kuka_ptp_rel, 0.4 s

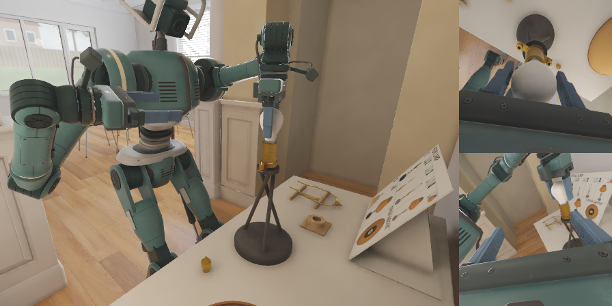R joints 5 41 28 118 -54 82 -33, 364 -253 409, 25 97 -7, 94 -25 -21, 110. L joints 101 1 -88 63 -81 98 83, 505 -43 345, 0 1 -100, 33 -94 -1, 68. Torso joints 375. Base. Camera 786 -557 473, -59 74 -31, 78 63 2

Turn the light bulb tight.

L: PTP_REL {A1 1.04, A2 0.00, A3 -1.79, A4 -0.16, A5 1.86, A6 -0.90, A7 44.07}
